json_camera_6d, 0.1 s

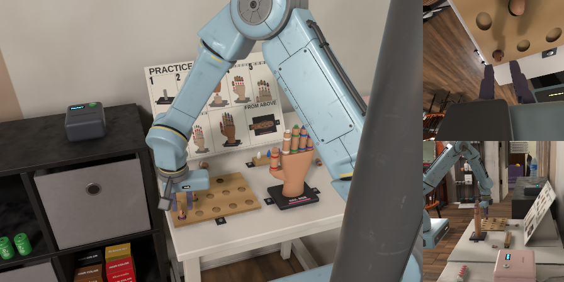R -82 153 836, 3 86 52, 99 -9 8, 24. Base. Camera 608, -3 -86 -51
{"arm": {"position": [-0.082, 0.153, 0.836], "rotation": [-0.115, -0.510, 0.853, 0.993, -0.086, 0.083], "gripper": 0.024}, "base": [0.000, 0.000, 0.000]}

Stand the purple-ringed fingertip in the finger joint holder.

{"arm": {"position": [-0.081, 0.156, 0.839], "rotation": [-0.098, -0.511, 0.854, 0.995, -0.077, 0.068], "gripper": 0.024}, "base": [0.000, 0.000, 0.000]}
